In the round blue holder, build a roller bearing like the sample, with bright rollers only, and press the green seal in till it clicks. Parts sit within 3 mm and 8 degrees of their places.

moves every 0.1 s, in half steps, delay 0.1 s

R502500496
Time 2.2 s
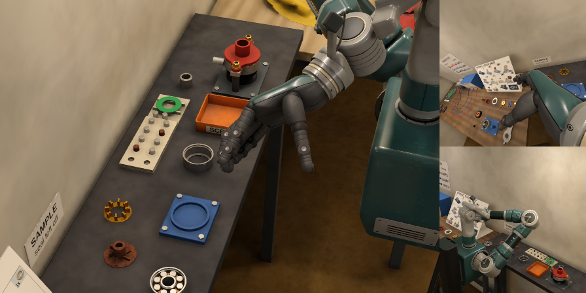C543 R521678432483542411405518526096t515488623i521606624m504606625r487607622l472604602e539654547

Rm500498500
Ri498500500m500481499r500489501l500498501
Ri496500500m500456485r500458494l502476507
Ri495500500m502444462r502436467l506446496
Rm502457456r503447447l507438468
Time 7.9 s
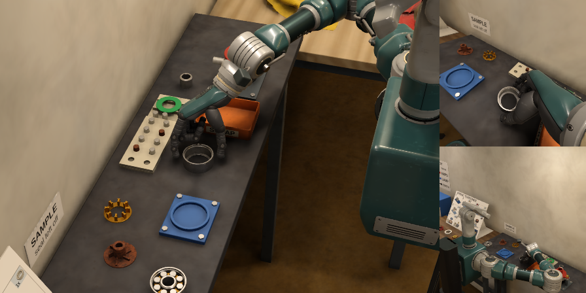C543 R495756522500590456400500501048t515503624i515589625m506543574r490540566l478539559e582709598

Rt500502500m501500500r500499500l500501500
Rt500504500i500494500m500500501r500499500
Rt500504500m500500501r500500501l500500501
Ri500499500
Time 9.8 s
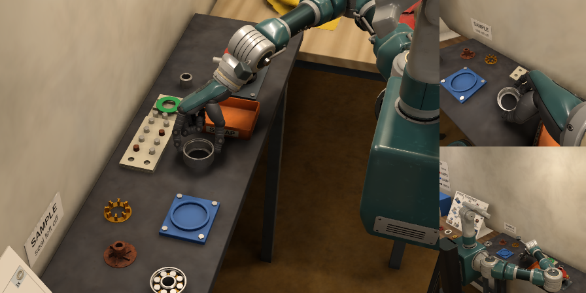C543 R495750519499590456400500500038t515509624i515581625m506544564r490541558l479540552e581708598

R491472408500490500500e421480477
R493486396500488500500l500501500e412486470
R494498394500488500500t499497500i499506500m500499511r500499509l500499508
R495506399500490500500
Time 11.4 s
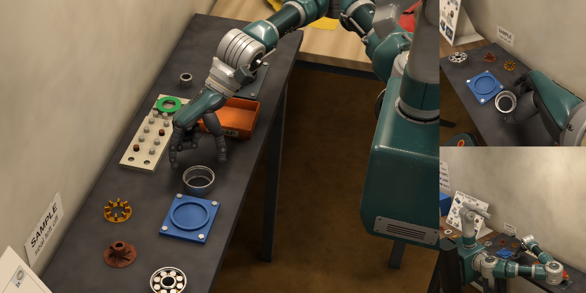C543 R496748507508590457402500481053t515500625i515593625m506543574r490540566l478539559e570706595

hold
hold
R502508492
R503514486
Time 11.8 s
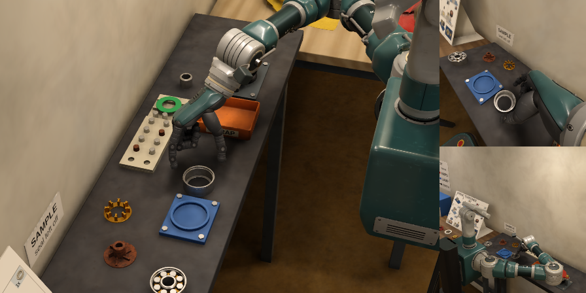C543 R495748508508590457402500481053t515500625i515593625m506543574r490540566l478539559e571707595

R505518485
R503518486
R502520489
R502520492
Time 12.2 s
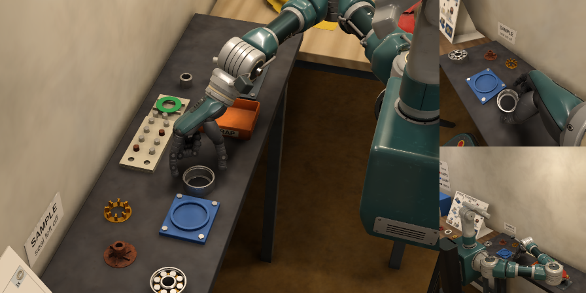C543 R496752505508590457402500481053t515500625i515593625m506543574r490540566l478539559e569708595

R501518494e501502502
R501516497
R501510497
hold
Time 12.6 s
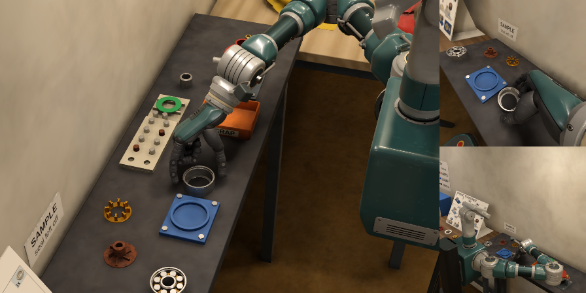C543 R496756505509590457402500481053t515500625i515593625m506543574r490540566l478539559e569709594

hold
Rt500501500i500496500
Rt500507500i500491500
Rt500511500i500489500
Rt500510500i500494500
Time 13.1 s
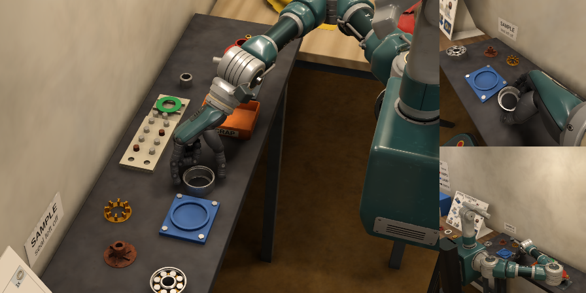C543 R496756505508590457402500481047t515503625i515587625m506543574r490540566l478539559e569709594

Rt500500499
Rt501502500i501494500m500500499r500500499l501500499
Rt501506500i501490500m500500497r500500497l501500497
Rt500509500i501489499
Rt500513499i501488499m500500497r500500497
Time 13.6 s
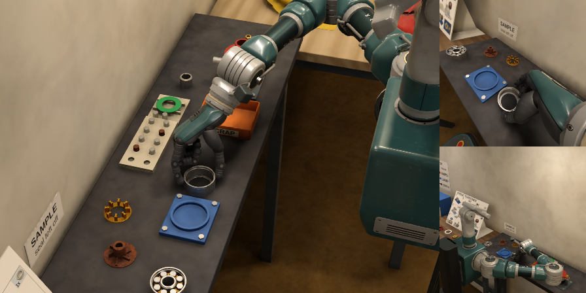C543 R496756505508590457402500481040t515508624i515581625m506543573r490540565l479539558e569709594

Ri501488499m500500497r500500497l500500498
Rm500500497l500500498
Rm500500497r500500497l500501498
Rm500500497r499500497l500501498
R501496497
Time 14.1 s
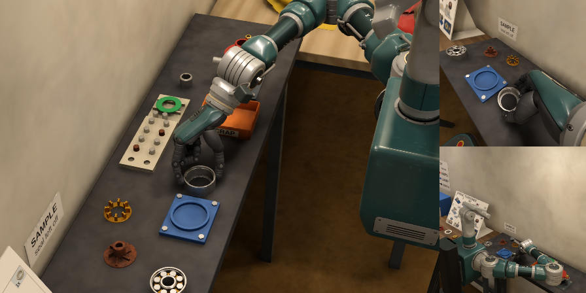C543 R496756505508590457402500481038t515509624i515581625m506544569r491540561l479540555e569709594

R501482497t502512500m500500497r500501498l500501498
R500468493
R499460472500502500500
R495462444500504500500m500501498r500501498l500501498
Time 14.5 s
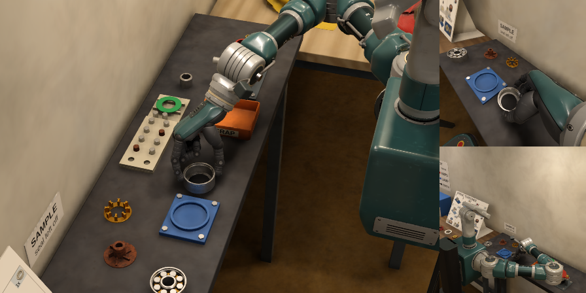C543 R496753505508590457402500481039t515509624i515581625m506544565r490541558l478541552e568708594

R490476417501506502500
R487494402501506502500
R490504417500506500500r499502499e423500454
R492508443e449502468
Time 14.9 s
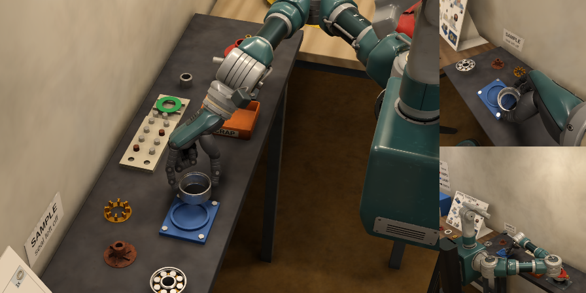C543 R494748489507590457401500484039t516509625i515581625m506545563r490542556l478542551e554706588

R497506473e478502483
hold
R503500498
hold
